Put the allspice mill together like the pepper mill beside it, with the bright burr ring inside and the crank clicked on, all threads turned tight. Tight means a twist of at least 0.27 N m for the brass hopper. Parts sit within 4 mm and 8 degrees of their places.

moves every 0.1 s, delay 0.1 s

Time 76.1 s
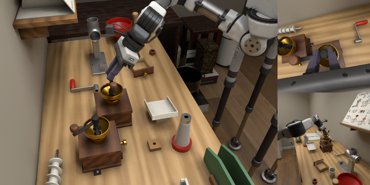C541 R474629419443581486478501597021e542589511

hold
R500501500
R500507500
R499513499
R499514499
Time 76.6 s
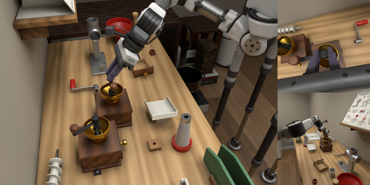C541 R474631419443581486477500597021e542589511

R500512500
R501511500
R500515500
hold
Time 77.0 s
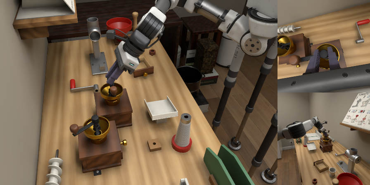C541 R474634419441580486477501597021e541591512

R500514501
hold
hold
R501507501
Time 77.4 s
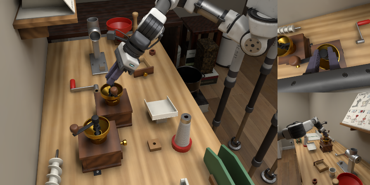C541 R474634419441579485477501597021e541591512

R501501501
R499490499
R501486500
R500491500
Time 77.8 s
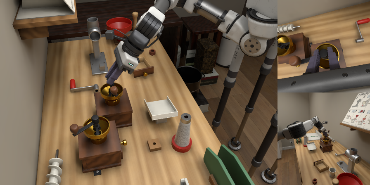C541 R474633419443581486477501597021e541591511

R499498500
hold
hold
R500501500499500504500
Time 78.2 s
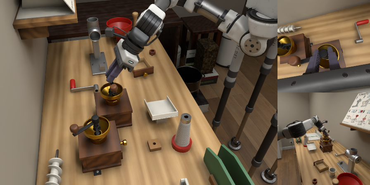C541 R474632419443581486477501597021e542590511

R500501500498500507500
R501501500497500509500
R501501500497500509500
R500502500498500508500
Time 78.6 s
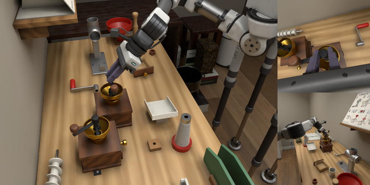C541 R474632419434574484477501597021e543591514

R500503500498500507500
R501506500498500505500
R501509500
R500510500
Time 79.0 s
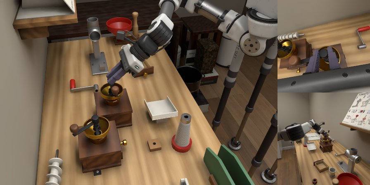C541 R474634419428567482477502597021e544593516

R500509500
R500506500
hold
hold
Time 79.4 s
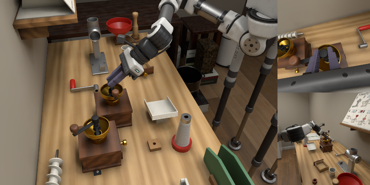C541 R474637419428567482477502597021e543595516

R499505500
R499508500
R499512500
R498515500
R498518500501500498500
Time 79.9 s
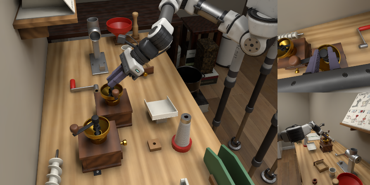C541 R474637419427566481477503597021e543595517

R498520499
R498521499
R498520500
R498515500
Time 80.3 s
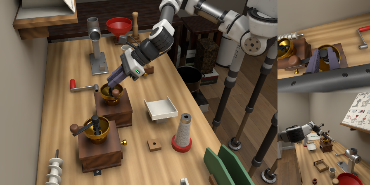C541 R475637419426564481477502597021e543596517

R498510500
R499509499
hold
hold
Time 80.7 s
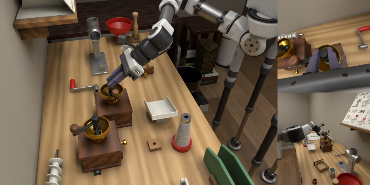C541 R474637419427565482477502597021e543596517

R500502500
R500496500
R500492500
R501490500
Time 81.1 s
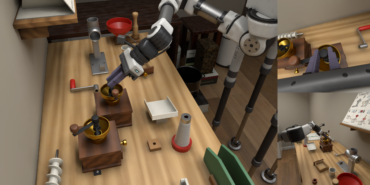C541 R474637419428567482477502597021e543595516

R502493500
R501497500
hold
hold
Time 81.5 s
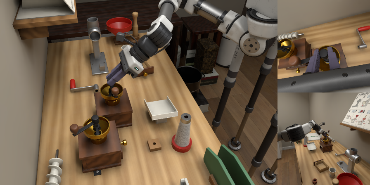C541 R474635419428567482477502597021e543594516

R501500500
R501503500
R501506501
R500507501500500500521
R500505500
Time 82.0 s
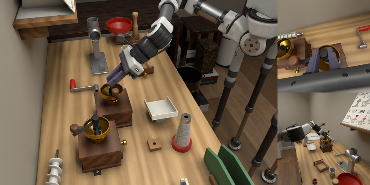C541 R474636419428567482477502597021e543595516

hold
hold
hold
hold
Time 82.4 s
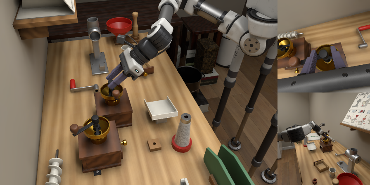C541 R474637419428567482477502597042e543595516

R500498500
R500489500
R501479500500499499506
R507479499502494497500
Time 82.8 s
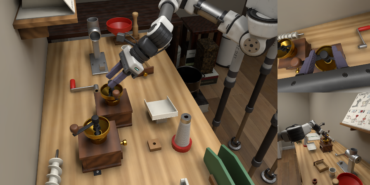C541 R474634419428567482477502597042e543594516

R514486498504488495518
R523497496506481491500
R530506495508475488528
R533511495509473487500
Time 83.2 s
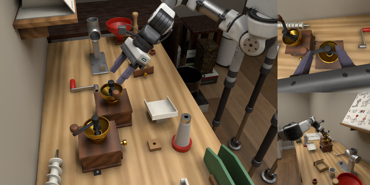C541 R482629418441576472456499590066e546591519

R534512495510472487512
R533513496511472488500
R533514497511472490507
R532515498513472491500
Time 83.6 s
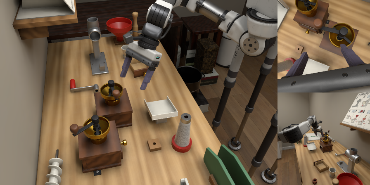C541 R497634416469589466423497564091e547594521

R531516498514472493507
R529517499515472494500
R528518500516472495507
R527518501516472496500
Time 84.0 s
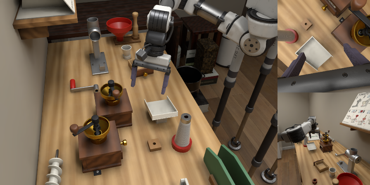C541 R510641416490597477403497525105e543596516

R527518501515472497505
R524518501513476497500
R518518501511481497500
R510518501507489498500
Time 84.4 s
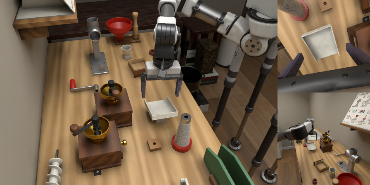C541 R521649416500600496401500486110e538595509

R504516501503496500500
R501509500
hold
hold
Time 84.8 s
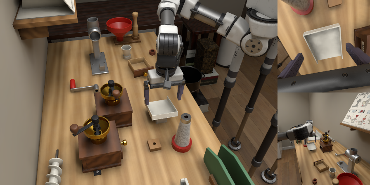C541 R523654417501600501402501480110e536596506

hold
R497510503500499500500
R495520505
R496522504499499499500
R498519502
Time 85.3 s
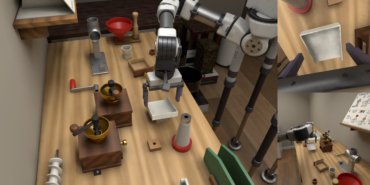C541 R522659418501600500402501479110e536598507

R500517501
R500515500
R500509500
hold
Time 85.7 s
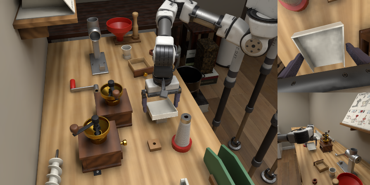C541 R521666418502600500402502478110e536602508

hold
R500499500500500501496
hold
hold
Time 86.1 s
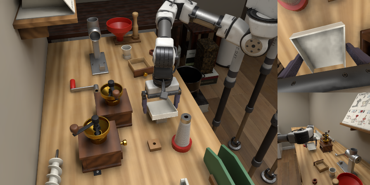C541 R521667418501600500402501478110e536603508

hold
R500500500500500500496
hold
R500500500500500500496
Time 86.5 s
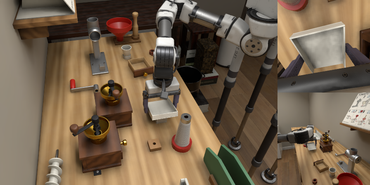C541 R521667418501600500402501478103e536602508

hold
R500500500500500499496
hold
R500500499500500500496
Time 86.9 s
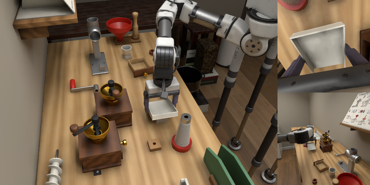C541 R521667418501600500402501478096e536603508

hold
hold
hold
R506498499
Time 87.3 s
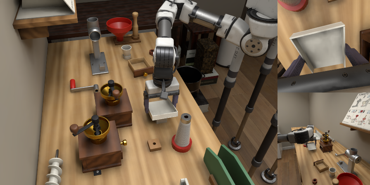C541 R521667418501600500402501478096e536603507

R513497498
R520497496
R525499494
R527500493
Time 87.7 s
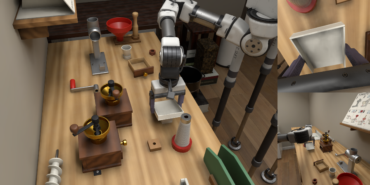C541 R528666417501600500402501478096e536602507

R528500493
R528499494
R528499494
R528500493
